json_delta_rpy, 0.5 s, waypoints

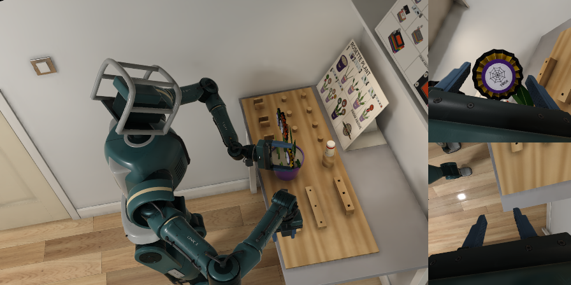R 429 -282 221, 0 0 -100, 100 -1 0, 50. L 530 26 231, 89 -45 10, -1 -24 -97, 102. Base. Camera 229 -1003 1609, 2 65 -76, 98 -15 -10

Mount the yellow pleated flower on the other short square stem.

{"right": {"position": {"x": -0.1, "y": -0.1, "z": 0.2}}, "left": {"position": {"x": -29.6, "y": 1.1, "z": 3.2}, "grip": 0.95}, "base": {"forward": 0.2, "left": -0.1, "turn_left": 0.0}}
